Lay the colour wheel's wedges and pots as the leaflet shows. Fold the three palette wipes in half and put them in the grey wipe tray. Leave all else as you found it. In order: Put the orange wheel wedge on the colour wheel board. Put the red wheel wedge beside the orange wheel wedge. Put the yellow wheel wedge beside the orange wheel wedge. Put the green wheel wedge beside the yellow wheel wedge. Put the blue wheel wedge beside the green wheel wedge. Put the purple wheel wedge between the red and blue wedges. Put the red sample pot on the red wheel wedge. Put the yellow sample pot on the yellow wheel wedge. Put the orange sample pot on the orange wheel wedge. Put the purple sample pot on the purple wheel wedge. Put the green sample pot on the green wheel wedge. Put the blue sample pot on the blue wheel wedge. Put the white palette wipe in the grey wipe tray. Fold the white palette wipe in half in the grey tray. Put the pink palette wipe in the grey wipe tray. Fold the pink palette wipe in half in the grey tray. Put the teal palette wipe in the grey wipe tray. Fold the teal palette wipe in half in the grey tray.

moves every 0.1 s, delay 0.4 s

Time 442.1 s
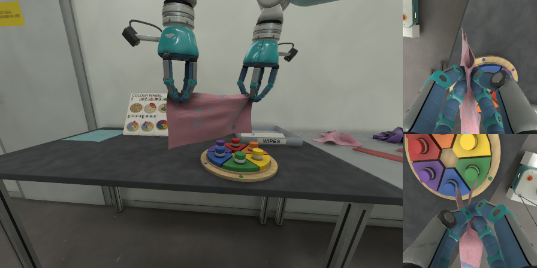C516 R531501347495598517452513413000t500499624i507500624m500511623r488500619e591456299 L484502333495598517413487547005t500508625i509500625m500490625r492500626e421453288

B497454464
B497453454
B499451453
B500449464
B502448476
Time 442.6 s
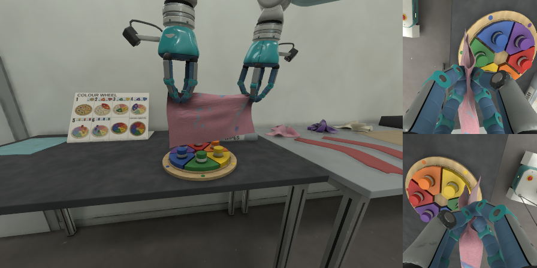C516 R531502347495598517452513413000t500499623i507500624m500511623r488500619e593456297 L483502333495599516413487547005t500508625i509500625m500490625r492500626e422453289

B503447481
hold
R501499499 L501498499
hold
hold
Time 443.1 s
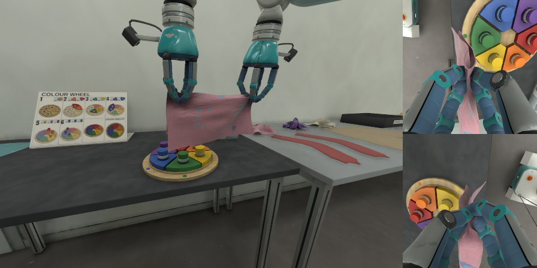C516 R531502347496598517452513413000t500499623i507500624m500511623r488500619e593456298 L483502333495598517413488547005t500508624i509500625m500490625r492500626e422453288

hold
hold
hold
hold
R500499500
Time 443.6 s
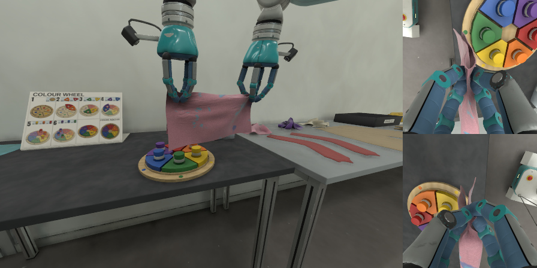C516 R531502347495598517452513413000t500499623i507500624m500511623r488500619e593456296 L483502333495598517413487547005t500508624i509500625m500490625r492500626e422453290

hold
B500500500
hold
hold
R494498499500498500500 L495497500500499500500
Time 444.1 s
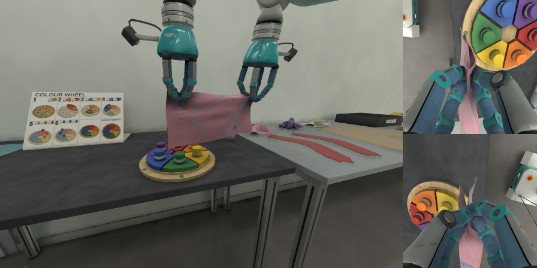C516 R531502347495598517452513413000t500499623i507500624m500511623r488500619e593456297 L483502333495598517413487547005t500508624i509500625m500490625r492500626e422453290

R492500503 L492501502
R498498499 L498499498
R505497496501501500500 L504496496
R505498498 L505498499
R503500500500501500500
